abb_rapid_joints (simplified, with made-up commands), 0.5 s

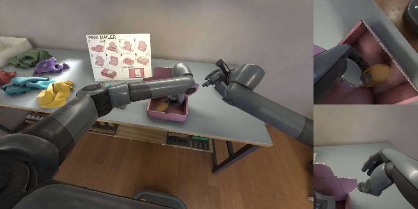R joints 41 64 -48 117 34 -57 104, 643 -146 205, 24 52 -82, 91 -42 0, 30, tips 17 23 124, 26 70 125, 6 70 124, -13 40 67. L joints 65 23 -68 77 59 -86 -24, 599 33 66, 10 66 -75, -11 75 65, 3, tips 17 -35 123, 24 -55 125, 6 -54 125, -13 -42 57. Torso joints 637. Base. Head 10 50. Camera 126 13 608, 63 11 -77, 17 -98 0
T_ROB_R: MoveAbsJ [41.0,63.8,-48.1,116.6,34.2,-57.3,103.7], v10, fine, tool0;
T_ROB_R: g_MoveTo 30.0;
T_ROB_R: Set_thumb [17.0,23.5,123.5];
T_ROB_R: Set_index [25.6,70.3,124.7];
T_ROB_R: Set_middle [5.6,69.7,124.4];
T_ROB_R: Set_ring [-13.1,40.2,67.1];
T_ROB_L: MoveAbsJ [65.1,22.7,-68.0,77.3,59.0,-86.3,-23.8], v10, fine, tool0;
T_ROB_L: g_MoveTo 3.1;
T_ROB_L: Set_thumb [16.8,-34.6,123.2];
T_ROB_L: Set_index [24.2,-54.5,124.5];
T_ROB_L: Set_middle [5.6,-53.9,124.5];
T_ROB_L: Set_ring [-13.4,-41.7,56.8];
Set_torso [637.2];
Set_base [0.0,0.0,0.0];
Set_head [10.0,50.1];

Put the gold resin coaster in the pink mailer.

T_ROB_R: g_MoveTo 30.4;
T_ROB_R: Set_thumb [16.9,23.2,123.6];
T_ROB_R: Set_index [25.5,70.2,124.3];
T_ROB_R: Set_middle [5.6,69.4,124.5];
T_ROB_R: Set_ring [-13.1,40.6,67.0];
T_ROB_L: MoveAbsJ [65.2,21.9,-68.3,76.3,58.8,-85.7,-23.8], v20, fine, tool0;
T_ROB_L: g_MoveTo 0.0;
T_ROB_L: Set_thumb [18.0,-47.7,119.2];
T_ROB_L: Set_index [23.2,-46.9,121.7];
T_ROB_L: Set_middle [5.6,-47.9,121.7];
T_ROB_L: Set_ring [-13.3,-41.8,56.7];
